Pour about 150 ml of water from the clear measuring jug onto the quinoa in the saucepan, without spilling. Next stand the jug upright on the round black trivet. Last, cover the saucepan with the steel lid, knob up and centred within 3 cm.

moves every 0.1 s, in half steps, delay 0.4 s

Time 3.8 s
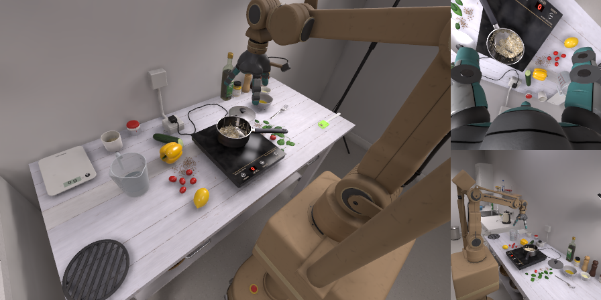C546 R528590412500600500423500436133t500420620i570540620m430540620e596515330

hold
R496500498500502500500t500504500i497498500m503498500
R490504496500506500500t500504501i495497502m505497502
R482508492500510500500t500513505i483490506m517490506
R470514487500516500500t500501499i499500499m501500499
R458518483500524500500t500506501i492496502m508496502
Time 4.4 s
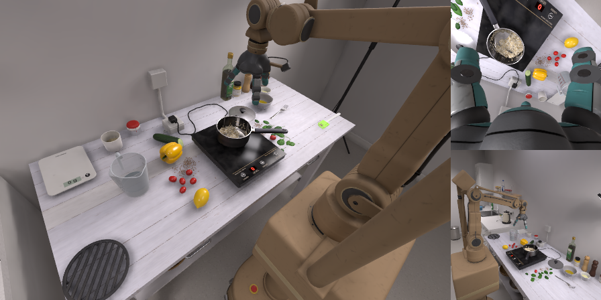C546 R528590412500600500423500436133t500420620i569540620m431540620e596515330

R448524479500532500500t500512502i484491502m516491502
R442526475500536500500t500497499i505503498m495503498
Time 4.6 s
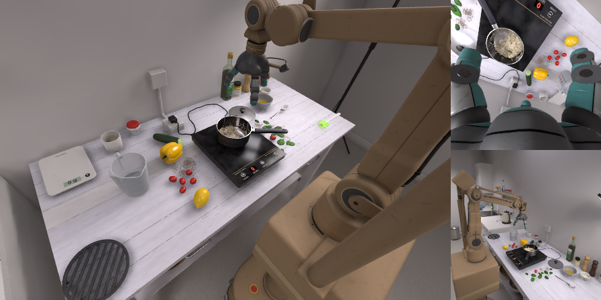C546 R527590412500600500422500437133t500423620i567539620m433539620e595515331

R438528473500536500500t500494497i508505496m492505496
R436528473500536502500
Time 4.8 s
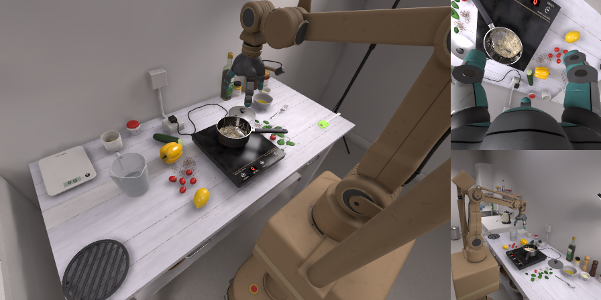C546 R523592410500600500417500444121t500427622i561535623m439535623e594515331

R436528475500536502500t500495498
R438528475498536500500
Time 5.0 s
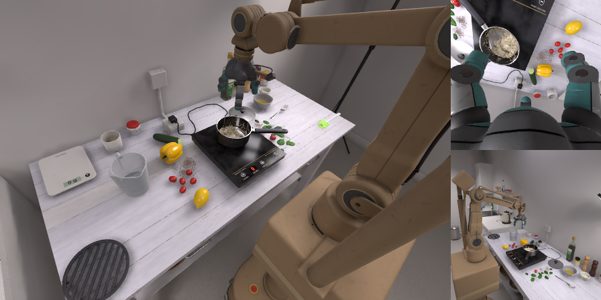C546 R517595408501600501411501455108t500433623i554531624m446531624e592515333

R438528473498536500500
R436528475500536502500
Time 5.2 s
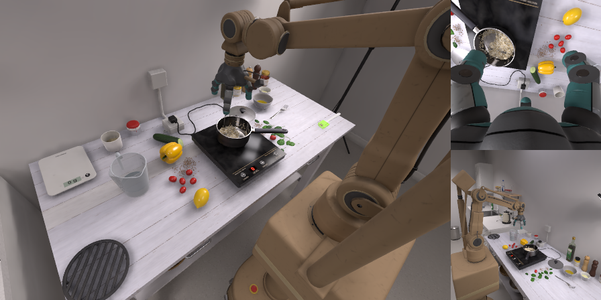C546 R512597405501600501407501464118t500429622i559534623m441534623e589516335

R436528475500536502500
R438528473500536500500
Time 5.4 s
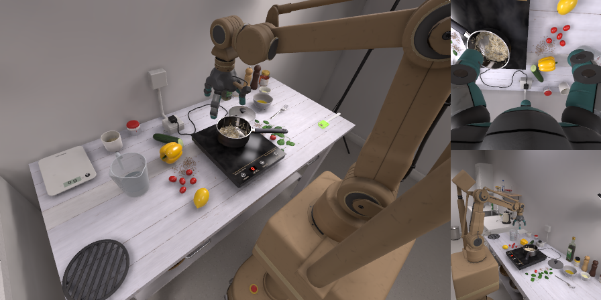C546 R503601402500600501402501481129t500424620i565537620m435537620e585517337

R438528473500536500500
R438528473500536502500
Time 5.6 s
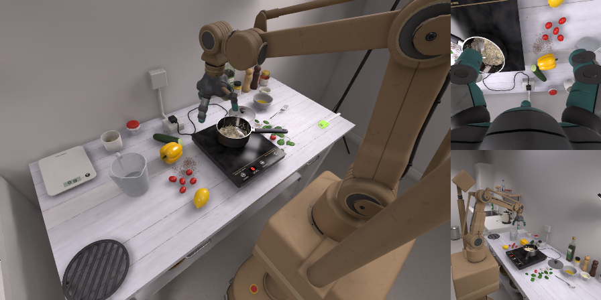C546 R498603400501600500400501491131t500424620i565538620m435538620e580518339

R438528475500536502500
R438526475498536500500
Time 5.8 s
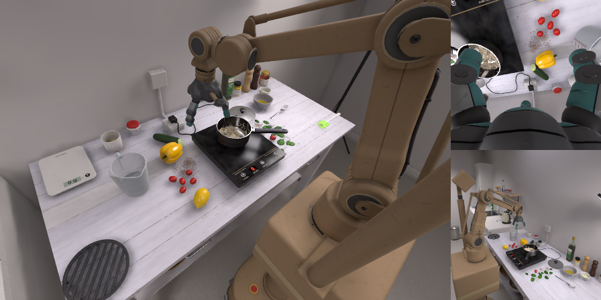C546 R489607396500600500400500509131t500424620i566538619m434538619e576520341

R436528475498536500500
R436528475500536500500
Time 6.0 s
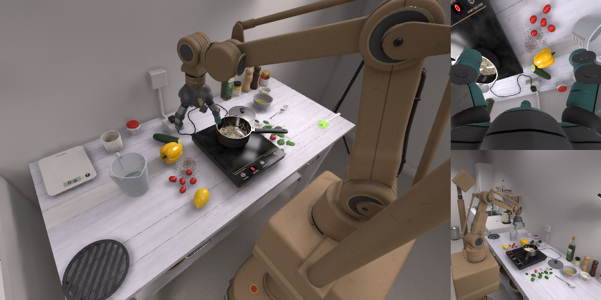C546 R482611393501600501403500522131t500424620i566538619m434538619e571521342

R438528473500538502500
R438528473500538502500
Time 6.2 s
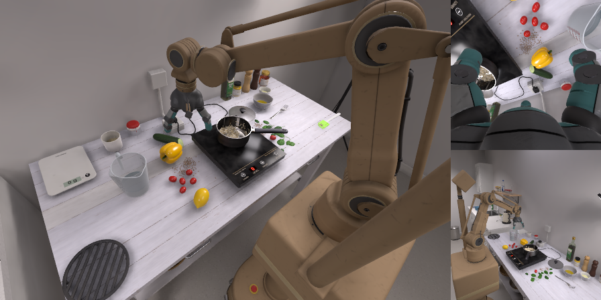C546 R475614390500600500407500536131t500424620i566538619m434538619e566523343

R438528475500536500500
R438528475500536500500
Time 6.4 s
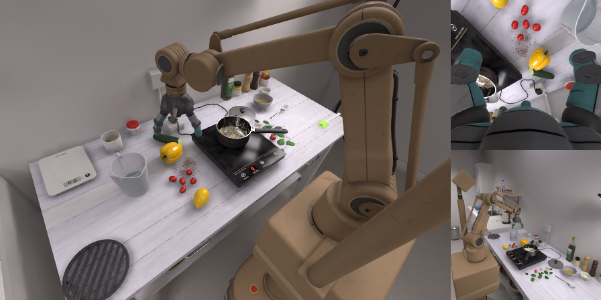C546 R468617388501600500412501548131t500424620i566538619m434538619e560526344

R438528473500536502500
R438526473500536502500
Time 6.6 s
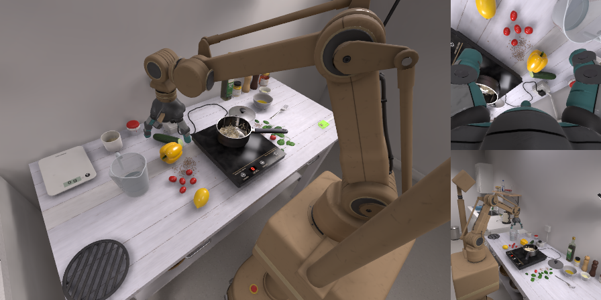C546 R461620384500600500421500561131t500424620i566538619m434538619e555529344

R438528475500536500500
R438530475500536500500
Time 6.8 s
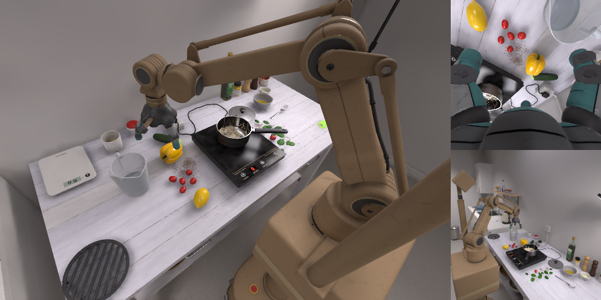C546 R455623382501600500430500571131t500424620i566538619m434538619e550533345

R438528475500536502500
R444530475500532502500
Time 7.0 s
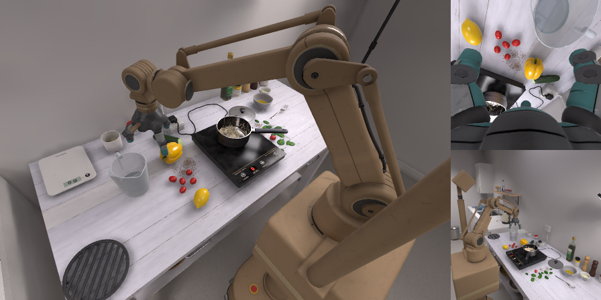C546 R448626379500600500440500580131t500424620i566538619m434538619e545537345

R454534479500528500500
R464534485500520500500
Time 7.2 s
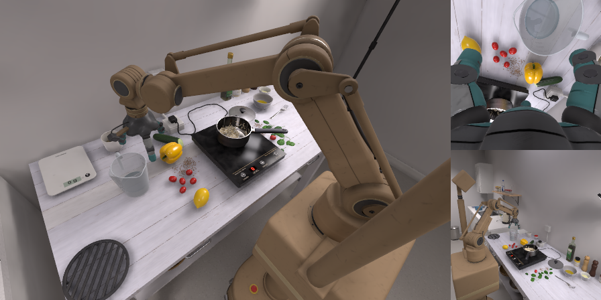C546 R441630376501600500452500588131t500424620i566538619m434538619e539541345

R474532490500514502500
R486526494500508502500
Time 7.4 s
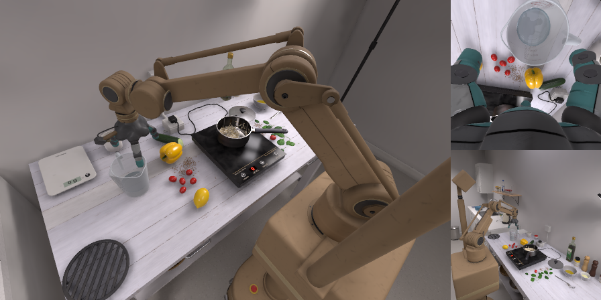C546 R434633373500600500464500593131t500424620i566538619m434538619e534547344

R496518498
R500510500
